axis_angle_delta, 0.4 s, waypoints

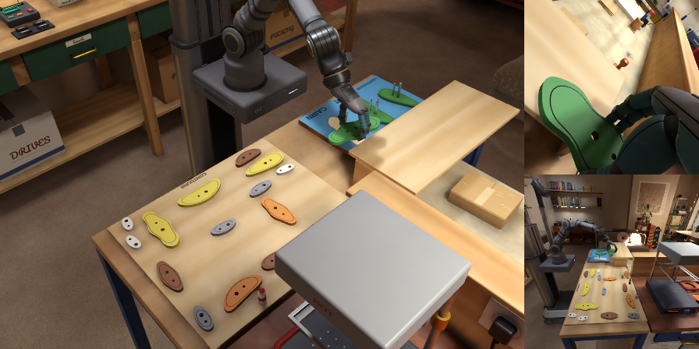R 608 -112 164, 0 0 -100, 100 -8 0, 53, tips 13 7 105, 18 73 105, 3 72 105. Base. Camera 1191 -889 916, -56 47 -69, 66 75 -2

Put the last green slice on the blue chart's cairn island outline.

position: -2.3 4.8 -0.1; rotation: 0.01 0.01 1.00 28.6; gripper: 3.9; thumb: 0.1 2.2 -0.3; index: -0.1 -1.4 -0.1; middle: 0.0 -0.9 -0.1
base: 0.0 0.0 0.0
